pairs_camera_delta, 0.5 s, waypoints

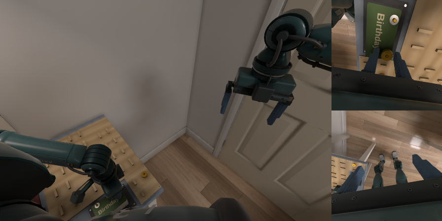R 219 9 418, 0 73 68, 94 24 -25, 110. L -176 276 534, 0 73 68, -61 -54 57, 34. Base. Head 20 43. Camera 628, 0 -73 -68

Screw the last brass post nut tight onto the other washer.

R: position x=+0 y=+0 z=+0 | L: position x=+11 y=-23 z=-8 rotation rx=+0.1 ry=-2.5 rz=-3.0 | base forward=+0 left=+0 turn_left=+0.0 | head pan=-0.1 tilt=+0.0
